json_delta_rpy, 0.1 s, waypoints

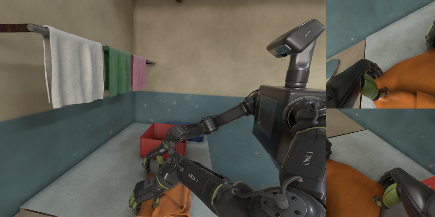R 547 37 24, -1 14 -99, 100 9 0, 37, tips 15 21 124, 21 72 125, 4 73 125, -13 73 121, -27 75 109. L 510 229 26, 3 -17 -98, -98 -21 1, 36, tips 15 -21 124, 21 -72 125, 4 -73 125, -12 -73 122, -27 -74 109. Base. Camera 347 701 487, 23 -95 -21, -97 -24 4

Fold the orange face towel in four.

{"right": {"position": {"x": 0.1, "y": -0.7, "z": -2.0}, "rotation": {"roll": -0.8, "pitch": -0.2, "yaw": 0.4}, "thumb": {"thumb_x": -0.3, "thumb_y": -0.8, "thumb_z": 0.1}, "index": {"index_x": 0.5, "index_y": 0.6, "index_z": 0.0}, "middle": {"middle_x": -0.1, "middle_y": -0.8, "middle_z": -0.2}, "ring": {"ring_x": -0.4, "ring_y": -0.9, "ring_z": 0.2}, "little": {"little_x": -0.7, "little_y": -0.1, "little_z": -0.1}}, "left": {"position": {"x": -2.1, "y": -0.6, "z": -0.3}, "thumb": {"thumb_x": -0.1, "thumb_y": 0.4, "thumb_z": 0.1}, "middle": {"middle_x": -0.6, "middle_y": 0.1, "middle_z": 0.2}, "ring": {"ring_x": -0.3, "ring_y": 0.7, "ring_z": -0.2}, "little": {"little_x": -0.3, "little_y": 0.5, "little_z": 0.0}}, "base": {"forward": 0.0, "left": -0.2, "turn_left": 0.0}}
